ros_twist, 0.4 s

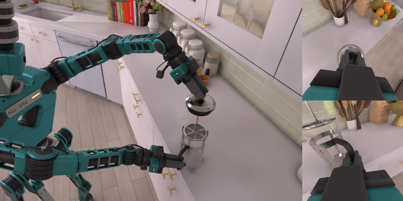R 695 146 96, 88 43 -21, 43 -90 0, 14. L 712 239 379, 70 -7 -71, -10 -99 0, 24. Camera 819 -361 814, -35 70 -62, 90 44 0

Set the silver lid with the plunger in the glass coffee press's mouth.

right_twist: {linear: {x: 0.000, y: 0.000, z: 0.000}, angular: {x: 0.00, y: 0.00, z: 0.00}}
right_gripper: {position: 0.001}
left_twist: {linear: {x: 0.000, y: -0.001, z: -0.014}, angular: {x: 0.00, y: 0.00, z: 0.00}}
left_gripper: {position: 0.000}
